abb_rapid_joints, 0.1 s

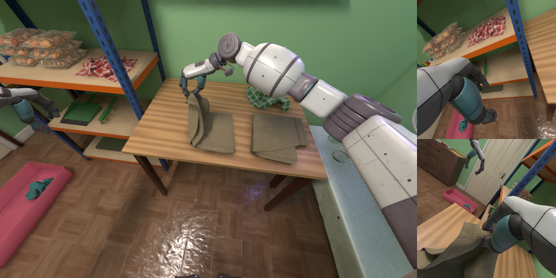R joints 98 27 -68 81 105 -59 -45, 792 85 978, 1 25 -97, 5 97 25, 0, tips 20 46 153, 32 64 154, 7 67 155. L joints 44 105 -30 116 68 -45 52, 600 586 998, 0 0 -100, -96 -28 -1, 60, tips 22 -17 153, 30 -98 154, 6 -98 155. Torso joints 438. Base. Head 0 52. Camera 212 1 1385, 62 0 -78, 0 -100 0
T_ROB_R: MoveAbsJ [97.8,26.5,-68.3,80.8,104.8,-59.0,-44.6], vmax, fine, tool0;
T_ROB_R: g_MoveTo 0.0;
T_ROB_R: Set_thumb [19.9,46.1,152.7];
T_ROB_R: Set_index [32.4,64.3,153.7];
T_ROB_R: Set_middle [6.8,67.5,154.6];
T_ROB_L: MoveAbsJ [43.9,104.9,-30.1,116.4,67.5,-44.6,51.7], vmax, fine, tool0;
T_ROB_L: g_MoveTo 60.4;
T_ROB_L: Set_thumb [21.7,-17.5,153.0];
T_ROB_L: Set_index [29.9,-98.3,154.4];
T_ROB_L: Set_middle [5.6,-98.3,154.6];
Set_torso [437.8];
Set_base [0.0,0.0,0.0];
Set_head [0.0,51.7];

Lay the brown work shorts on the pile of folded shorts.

T_ROB_R: MoveAbsJ [95.9,28.8,-66.3,82.0,106.3,-58.7,-46.8], vmax, fine, tool0;
T_ROB_R: g_MoveTo 0.5;
T_ROB_R: Set_thumb [25.4,79.9,137.4];
T_ROB_R: Set_index [28.4,44.6,144.4];
T_ROB_R: Set_middle [6.7,55.1,148.0];
T_ROB_L: MoveAbsJ [43.9,105.0,-30.1,116.5,67.5,-44.7,51.7], vmax, fine, tool0;
T_ROB_L: g_MoveTo 59.8;
T_ROB_L: Set_thumb [21.8,-17.4,153.0];
T_ROB_L: Set_index [29.9,-98.1,154.4];
T_ROB_L: Set_middle [5.6,-97.4,154.5];
Set_base [-0.1,0.2,0.0];
